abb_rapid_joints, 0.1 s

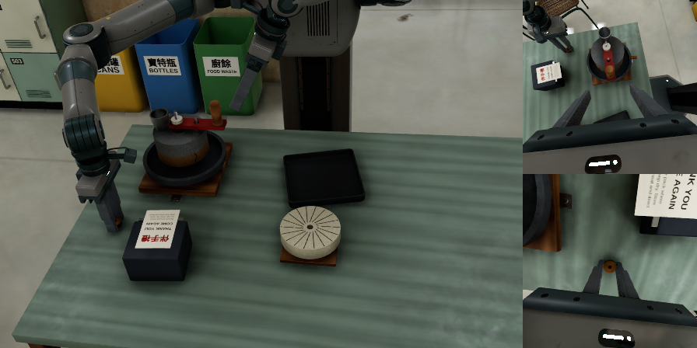R joints 88 42 -93 69 -90 86 -64, 730 -380 15, 0 0 -100, 100 1 0, 29. L joints 125 18 -109 105 -52 50 -16, 520 -92 249, 0 -45 -89, -100 0 0, 94. Torso joints 599. Base. Camera 1606 221 961, -74 -19 -65, -18 98 -9
T_ROB_R: MoveAbsJ [88.2,41.7,-92.8,68.5,-90.0,85.8,-63.8], vmax, fine, tool0;
T_ROB_R: g_MoveTo 28.7;
T_ROB_L: MoveAbsJ [125.4,18.1,-109.3,105.4,-51.6,49.8,-15.8], vmax, fine, tool0;
T_ROB_L: g_MoveTo 94.0;
Set_torso [599.0];
Set_base [0.0,0.0,0.0];

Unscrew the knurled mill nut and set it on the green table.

T_ROB_R: MoveAbsJ [88.2,41.7,-92.8,68.4,-90.0,85.8,-63.8], vmax, fine, tool0;
T_ROB_R: g_MoveTo 68.7;
Set_base [-0.1,0.1,0.0];
